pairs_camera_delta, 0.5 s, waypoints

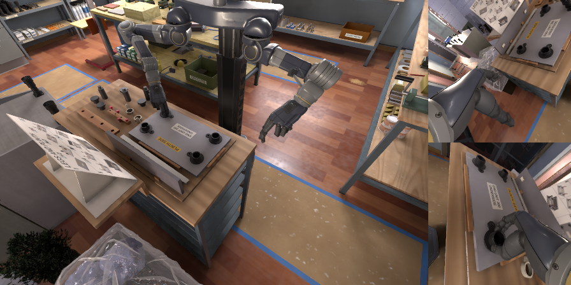R -260 -170 1095, 4 67 74, 29 70 -65, 31, tips 14 23 124, 25 67 125, 7 70 125, -10 43 55, -22 42 51. L 223 -35 740, 4 66 75, 92 -32 24, 96, tips 15 12 123, 23 -106 124, 6 -106 125, -10 -40 66, -22 -39 60. Base. Camera 1605, -4 -67 -75

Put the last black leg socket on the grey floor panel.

R: position x=+0 y=-1 z=+0 rotation rx=+0.3 ry=+0.1 rz=-0.1 grip=+7 thumb thumb_x=+0 thumb_y=-4 thumb_z=+0 index index_x=+0 index_y=+4 index_z=+0 middle middle_x=+0 middle_y=+4 middle_z=+0 ring ring_x=+0 ring_y=+0 ring_z=+0 little little_x=+0 little_y=+0 little_z=+0 | L: position x=+0 y=+0 z=+0 thumb thumb_x=+0 thumb_y=+0 thumb_z=+0 index index_x=+0 index_y=+0 index_z=+0 ring ring_x=+0 ring_y=+0 ring_z=+0 little little_x=+1 little_y=+1 little_z=+0 | base forward=+0 left=+0 turn_left=+0.0
